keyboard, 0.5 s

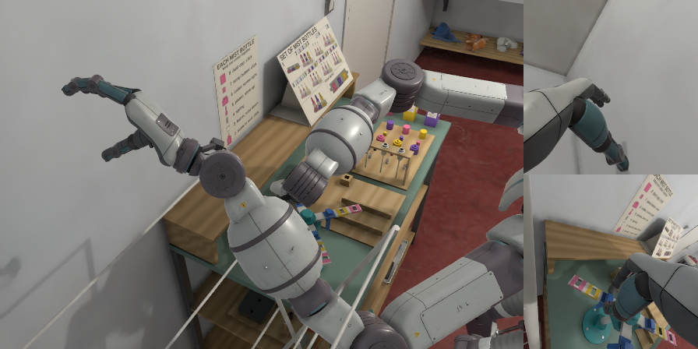R 29 936 889, 2 100 0, -25 1 97, 9, tips 21 39 153, 23 79 155, 9 56 79. L -319 457 686, -97 18 16, 17 98 -10, 119, tips 21 14 152, 30 -130 154, 6 -130 154. Camera 1158, -2 65 76, 100 4 0

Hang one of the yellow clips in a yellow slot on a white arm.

R> d16 r37 w39 q8 z5 thumb 0 -4 1 index -1 2 0 middle 0 -2 9
